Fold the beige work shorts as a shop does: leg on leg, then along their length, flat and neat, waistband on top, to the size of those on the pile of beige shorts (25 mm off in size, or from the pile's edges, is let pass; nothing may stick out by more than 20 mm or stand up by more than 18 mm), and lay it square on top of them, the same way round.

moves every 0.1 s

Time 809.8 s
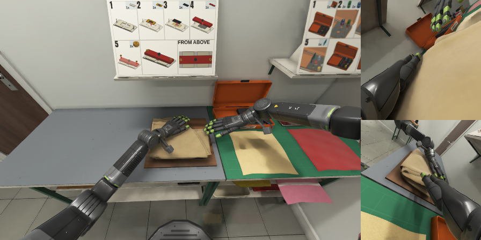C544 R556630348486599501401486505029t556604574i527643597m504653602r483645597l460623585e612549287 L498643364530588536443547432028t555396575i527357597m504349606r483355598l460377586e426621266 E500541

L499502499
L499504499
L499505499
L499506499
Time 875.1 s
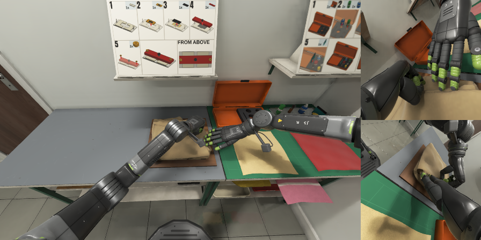C544 R556634338501599517400501502029t555604574i527643597m504653602r482644598l460623585e619548279 L527630358524593529440537429000t521456580i518452625m506456574r490460566l478461560e442615278 E500541

L499504499i499500500
L499504499
L499504499
hold
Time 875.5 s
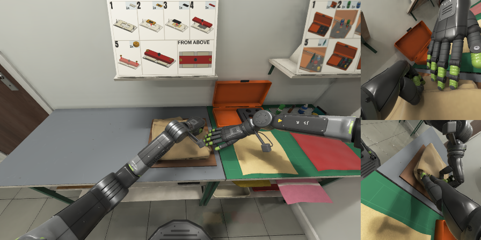C544 R556634339501599517400501502029t555604574i527643597m504653602r482644598l460623585e619548279 L527631358525592529440538429000t521456580i517453624m506456574r490460566l478461560e442615278 E500541

L499504500
L499505500
hold
hold
L499504499i500499500
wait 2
Li499497501
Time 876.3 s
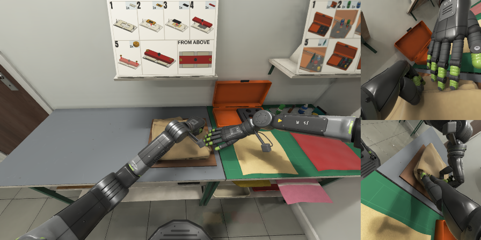C544 R556634338501599517400501502029t555604574i527643597m504653602r482644598l460623585e619548279 L527631358525592529440538429000t521456580i517454624m506456574r490460566l478461560e442615278 E500541

R498502499 Li499497501
R498506499
R497509500
R497509500
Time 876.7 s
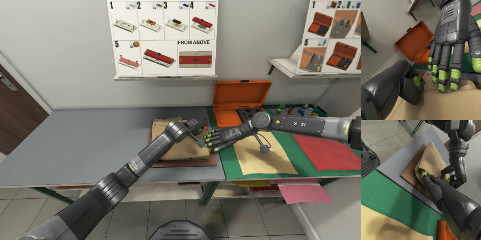C544 R555637339501599517400500502030t555604574i527644596m504655600r482644598l460623585e619549280 L527631358525592529440538429000t521456580i517453624m506456574r490460566l478461560e442615278 E500541

R498509499500499500500
hold
Rm501497504 L499505500i499498501
R499503499
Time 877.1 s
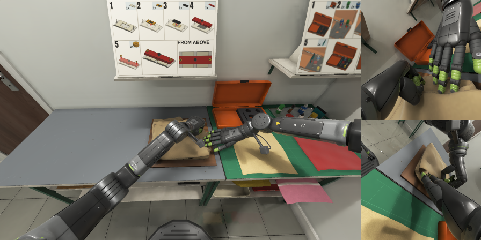C544 R555638339498598517400498502031t555604574i526645595m503656599r482644598l460623585e619551280 L527631358525592529440538430000t521456580i517452624m506456574r490460566l478461560e442615279 E500541

R499503499i502497503m502496505
R499504499m502496505 L499505499i499498501
Ri502497503m502495505
R499505499m502495506
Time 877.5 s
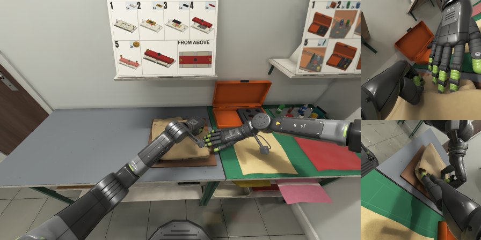C544 R555637339498598518400497502031t555604574i526644596m504655600r482644598l460623585e619551280 L527631358525592529440538430000t521456580i517452625m506456574r490460566l478461560e442615279 E500541

Ri502497504
Rm502495506
Rm502494506
hold
R500505498i502497504m502494506
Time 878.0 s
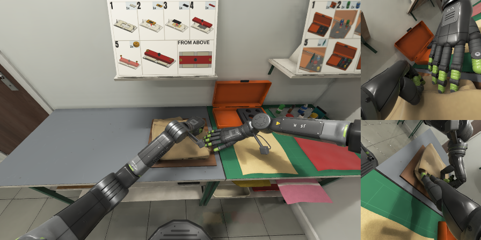C544 R555637339497598518400497502030t555604574i527644596m504654601r482644598l460623585e619552280 L527631358525592529440538430000t521456580i517452625m506456574r490460566l478461560e442615279 E500541

R500505497
R501505496m502494507
R501506495i502496503
R501506494
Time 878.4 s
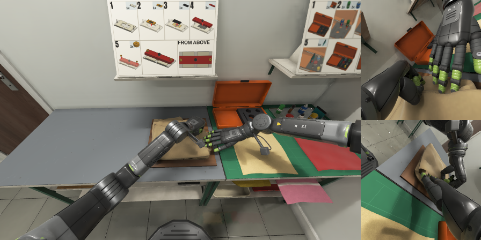C544 R555637338497598518400497503030t555604574i526644596m503654601r482644598l460623585e620551279 L527631358525592529440538430000t521456580i517452625m506456574r490460566l478461560e442615278 E500541

R501505493m503493507
R501505492m504493508
R501505492i503497503m505493508
R501506492i504497503m506493508
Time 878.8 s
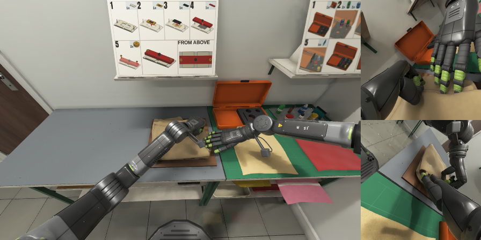C544 R555637337498598518400497503030t555604574i526643596m501654601r482644598l460623585e620551278 L527631358525592529440538430000t521456580i517452624m506456574r490460566l478461560e442615278 E500541

R501506492
R501506491i504497504m507492508
R501505491m508492508
R501505492
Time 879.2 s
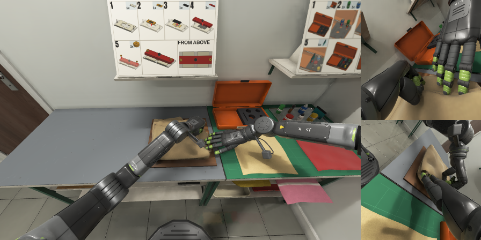C544 R555637335497598518400497504030t555604574i526644597m502654601r482644598l460623585e621551277 L527631358525592529440538430000t521456580i517453624m506456574r490460566l478461560e442615278 E500541

R501506493m508492508
R501506493m508492508
R501506493i504497504m509492508
Li499497501
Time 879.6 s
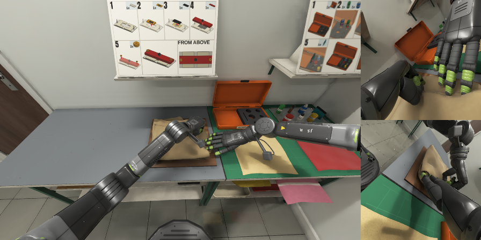C544 R556637334498598518400497504030t555604574i527644597m502654601r482644598l460623585e622550276 L527631358525592529440538430000t521456580i517453624m506456574r490460566l478461560e442615278 E500541

Rm510492509
R500506495
Ri504496503m510491509
hold
